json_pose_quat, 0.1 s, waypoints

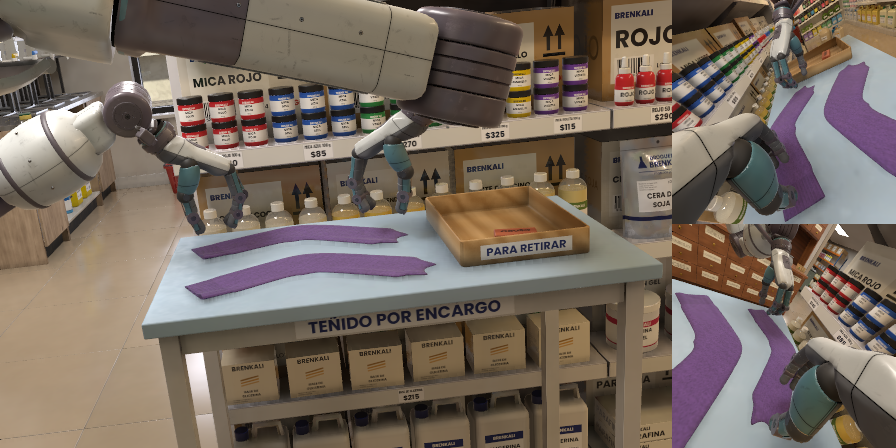R 758 -234 68, -1 0 -100, 5 100 0, 51, tips 21 22 153, 29 94 155, 6 94 154. L 616 43 59, 0 0 -100, -84 55 0, 40, tips 22 -28 153, 30 -88 154, 6 -88 154. Base. Camera -362 -808 406, 82 50 -28, 49 -87 -9
{"right": {"position": [0.758, -0.234, 0.068], "rotation": [0.003, -0.023, -1.000, -0.001], "gripper": 0.051, "thumb": [0.021, 0.022, 0.153], "index": [0.029, 0.094, 0.155], "middle": [0.006, 0.094, 0.154]}, "left": {"position": [0.616, 0.043, 0.059], "rotation": [0.000, -0.475, 0.880, -0.002], "gripper": 0.040, "thumb": [0.022, -0.028, 0.153], "index": [0.030, -0.088, 0.154], "middle": [0.006, -0.088, 0.154]}, "base": [0.000, 0.000, 0.000]}

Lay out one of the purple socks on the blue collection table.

{"right": {"position": [0.757, -0.225, 0.059], "rotation": [0.003, -0.002, -1.000, 0.001], "middle": [0.006, 0.093, 0.154]}, "left": {"position": [0.616, 0.043, 0.061], "index": [0.030, -0.089, 0.155], "middle": [0.006, -0.089, 0.154]}}
